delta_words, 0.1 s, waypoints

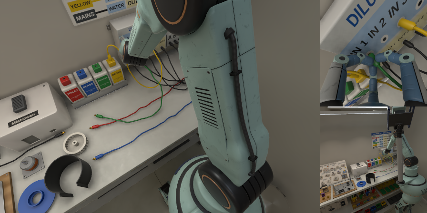R -149 475 624, -26 52 81, 52 78 -34, 10, tips 0 -9 130, 13 5 134, -14 7 134. Base. Head -32 58. Camera 695, 0 85 53, 100 0 0

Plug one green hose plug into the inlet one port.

R left 3 away 3 tipaway 0 close 9t500495502i496501496m504499497 B500500500 E502497
